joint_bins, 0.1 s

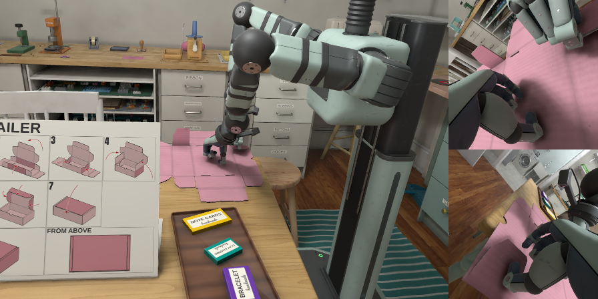R joints 116 39 1 124 -27 -14 -119, 317 -147 754, 0 24 -97, 5 97 24, 16, tips 15 19 91, 14 59 92, 5 37 62, -8 34 55. L joints 104 2 44 109 14 26 -50, 400 -76 740, 0 -2 -100, -58 82 -2, 15, tips 14 -20 90, 14 -60 91, 5 -36 63, -8 -34 56. Torso joints 657. Base. Camera 514 985 1271, -12 -90 -41, -99 10 6

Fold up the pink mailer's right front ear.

138 139 119 126 123 109 127 55 128 128 128 128 128 128 128 128 128 128 128 128 128 128 128 128 128 128 128 89 128 128 128 128 128 128 128 128 128 128 128 128 128 128 128 128
